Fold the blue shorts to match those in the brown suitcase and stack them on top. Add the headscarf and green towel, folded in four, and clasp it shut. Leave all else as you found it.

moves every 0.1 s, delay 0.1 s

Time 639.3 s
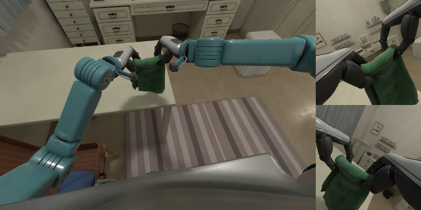C558 R500588358460588525464460584010t515534624i521557624m504559625e599547308 L480593354535586537501540408010t513466624i521440625m504440624e427601263 E490558

B499501532
B498502539
B498502545
B498502551
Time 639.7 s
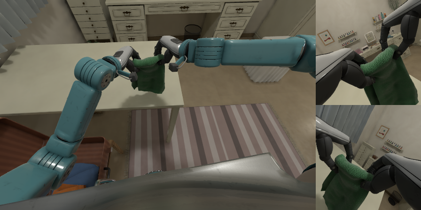C558 R500588358460588525464460584009t516533624i521557624m504559625e597547310 L480593354535586537501540408010t512465624i521440625m504440625e426601262 E490558

B497503557
B497503562
Rm500495498 B497503566
B497503569
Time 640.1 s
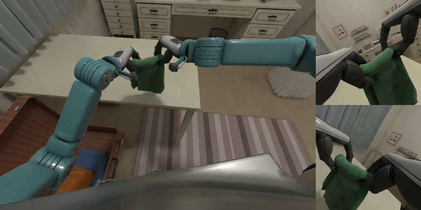C558 R500588358460588525464460584009t516533624i521557624m504559625e599547308 L480593354535586537501540408010t512465624i521440625m504440625e427601263 E490558

B497503573
B496503576
B496504579
B496504581
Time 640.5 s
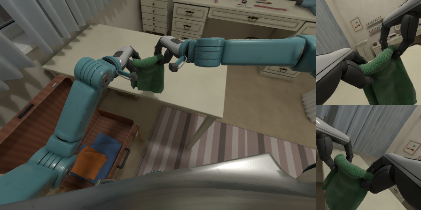C558 R500588358460588525464460584009t517533624i521557624m504558625e596547311 L480593354535586537500540408010t511465624i521440625m504439625e426601261 E490558

B497504581
B496504581
B496503582
B496503581
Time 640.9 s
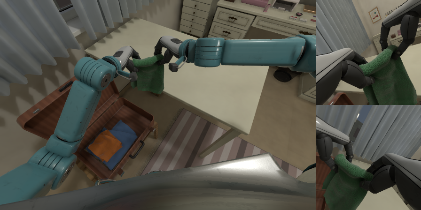C558 R500588358460588525464460584009t518533624i521557624m504558625e596547311 L480593354535586537500540408010t511465624i521440625m504439625e426601261 E490558

B497504580
B497504578
B496503575
B496503571
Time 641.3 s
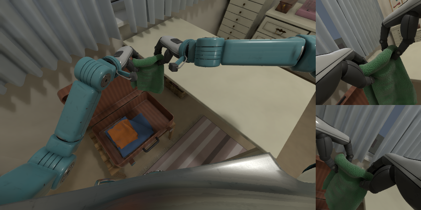C558 R500588358460588525464460584009t518533624i521557624m504558624e599547308 L480593354535586537500540408010t511465624i521440625m504439625e427601263 E490558

B497503568
B497503564
B497503559
B498502554
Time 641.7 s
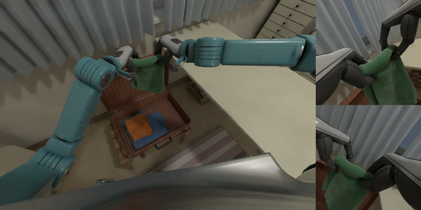C558 R500588358460588525464460584009t519534624i521557624m504558624e599547308 L480593354535586537500540408010t510465624i521440625m504439625e427601263 E490558

B498502548
B498502542
B498502536
B499501529
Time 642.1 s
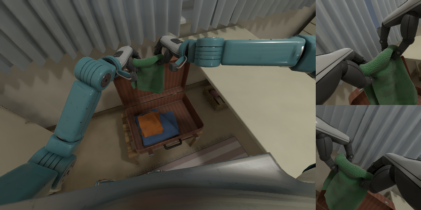C558 R500588358460588525464460584009t519534624i521557624m504558624e598547309 L480593354535586537500540408010t510465624i521440625m504439625e427601262 E490558

B499501522
B499501516
B500501509
hold
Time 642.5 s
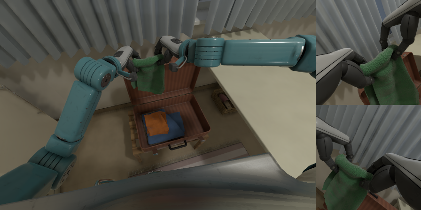C558 R500588358460588525464460584009t519534624i521557624m504558624e599547308 L480593355535586537500540408010t510465624i521440625m504439625e427601263 E490558

hold
R501500500
hold
hold
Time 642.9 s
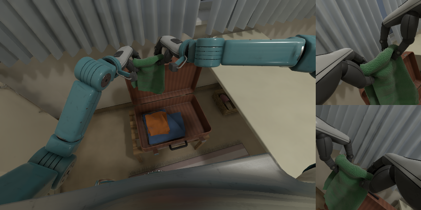C558 R500588358460588525464460584009t519534624i521557624m504558624e599547308 L480593355535586537500540408010t510465624i521440625m504439625e427601264 E490558

hold
hold
hold
hold
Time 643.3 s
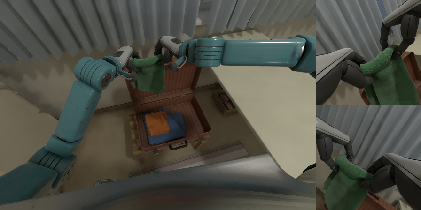C558 R500588358460588525464460584009t519534624i521557624m504558624e599547308 L480593355535586537500540408010t510465624i521440625m504439625e427601264 E490558

hold
hold
hold
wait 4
R500502500e499505500 L500502500
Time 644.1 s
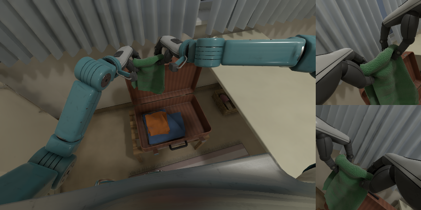C558 R500588358460588525464460584009t519534624i521557624m504558624e599547308 L480593355535586537500540408010t510464624i521440625m504439625e427601264 E490558

R500506500e501517499 L500506500e503507500
R500511500e501527498 L500512500e505514500
R500516501e501533499 L500516501e505519500
R500520501e501536499 L500520501e505523500
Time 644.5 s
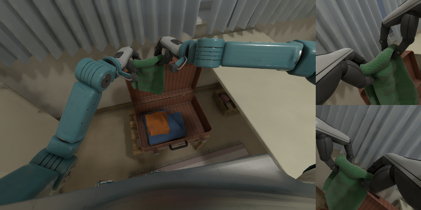C558 R501588357460588525464460584009t519534624i521557624m504558624e600554307 L480594354535586537500540408010t510464624i521440625m504439625e429603262 E490558

R500525500e500539499 L500524500e504525499
R500527500500500500500e500539499 L500527500e503526498
R500524500e500535500 L500524500e503525500
R500522500e500533501 L500522500e503525501
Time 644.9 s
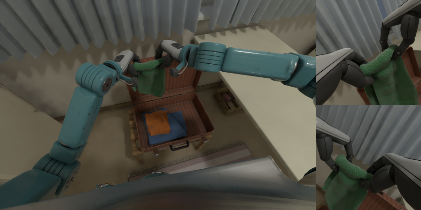C558 R501591354460588525464460584009t519534624i521557624m504558624e600562303 L480596351535586537500539408010t510464624i521440625m504439625e431605259 E490558

R500522500e500532502 L500521500499500500500e503525502
R500522500e500531502 L500522500e503525502
R500520500e500529503 L499520500e502524502
R500520500e500529502 L499520500e502524501
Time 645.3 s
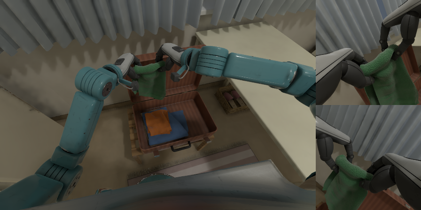C558 R502590351460588525464460584009t519534624i521557624m504558624e601565300 L481596347535586536500539408010t510465624i521440625m504439625e432606256 E490558

R500520500e499529502 L500520500e502524502
R500521501e499530502 L500521500e502524501
R500521500e499529503 L500520500e502524502
R500521500e499529503 L500521500e502524502
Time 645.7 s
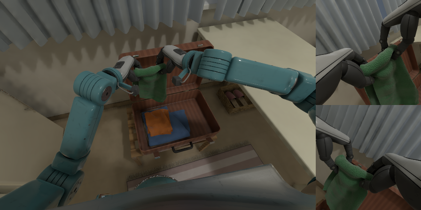C558 R502590347460588525464460584009t519534624i521557624m504558624e601569297 L482595343535586536500539408010t510464624i521440625m504439625e434607253 E490558

R500521500e499530502 L500521500e502525501
R500520500e499529503 L500520500e503524502
R500520500499500500500e499530503 L500521500e503524501
R500521500e498530502 L500521500e502524501
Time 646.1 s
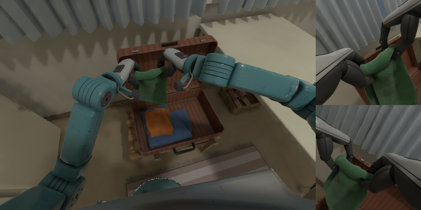C558 R503590343460588525464460584009t519534624i521557624m504558624e602573294 L482595339535586536500539408010t510464624i521440625m504439625e436609249 E490558

R500520500e498529502 L500520500e502524502
R500519500e499529503 L500519500e503524502
R500519499e498531502 L500519500e504524502
R500520500e497532501 L500519499e504524501
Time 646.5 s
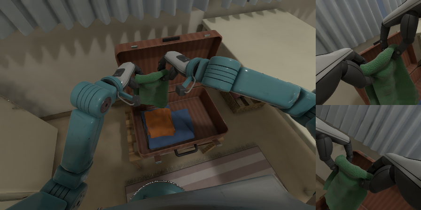C558 R504589339460589524464461585009t519534624i521557624m504558624e602574291 L483595335535586536500539408010t510465624i521440625m504439625e437608246 E490558

R500519500501500500500e497532501 L500519499e504524501
R500516500e496531502 L500516500e505523503
R500511499e495529504 L500511500501500500500e505521505
R500506499e495522501 L500506499e505514503
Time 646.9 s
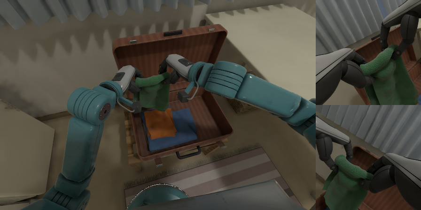C558 R505588333460588525464460584009t519534624i521557624m504558624e601581287 L484593329535586537500539408010t510464624i521440625m504439625e440610242 E490558

R500501499e496512498 L500501499e504505500
hold
hold
hold
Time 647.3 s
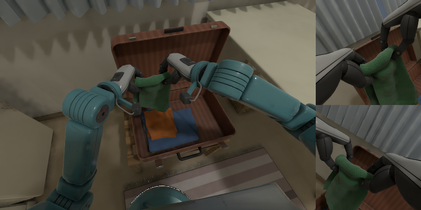C558 R505586332460588525464460584009t519534624i521557624m504558624e600582285 L484591328535586537500540408010t510464624i521440625m504439625e442609241 E490558

hold
hold
hold
E495488
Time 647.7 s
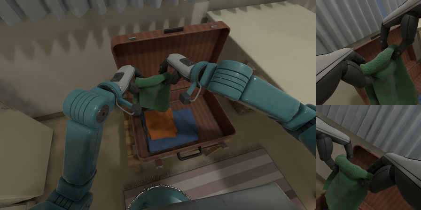C558 R505586332460588525464460584009t519534624i521557624m504558624e600582285 L484591328535586537500540408010t510464624i521440625m504439625e442609241 E490558

E488469
E483455
E485458
hold
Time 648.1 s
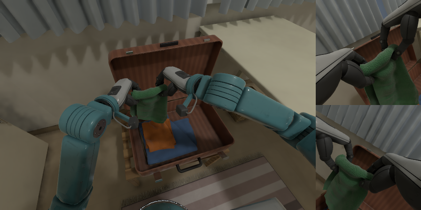C551 R500588330459588523460460582009t519534624i521557624m504558624e597584288 L480593325533586539505540408010t510464624i521440625m504439625e441611236 E487551

hold
hold
hold
hold
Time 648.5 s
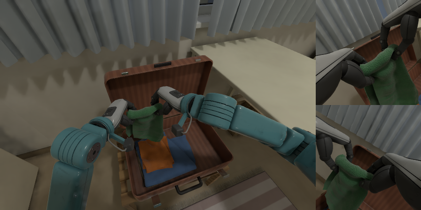C547 R498589329459588522458460582009t519534624i521557624m504558624e596585289 L478594324532586540507540408010t510464624i521440625m504439625e441612234 E486547

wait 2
Re497507496
Re490519490
Re484527484
Re479529481
